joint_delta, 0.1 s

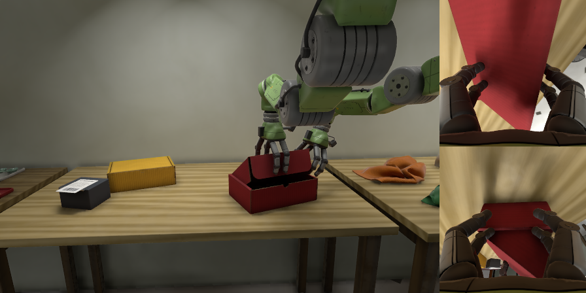R joints 4 12 47 26 55 -104 -152, 576 -132 88, 0 39 -92, -100 1 0, 70, tips 19 -43 146, 18 43 147, -18 44 146, -18 -43 146. L joints -19 13 35 53 44 -126 63, 547 34 131, 0 0 -100, -100 1 0, 94, tips 18 55 147, 18 -55 146, -18 -55 146, -18 55 146. Torso joints 781. Base. Camera -207 503 402, 91 -34 -23, -36 -93 -3

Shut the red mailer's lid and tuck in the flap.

R495496491505485516495501t500500500i500500500m500496503r500500500 L500491493510489518489479t500493500i500512501m500511501r500489501 T499 B500500500
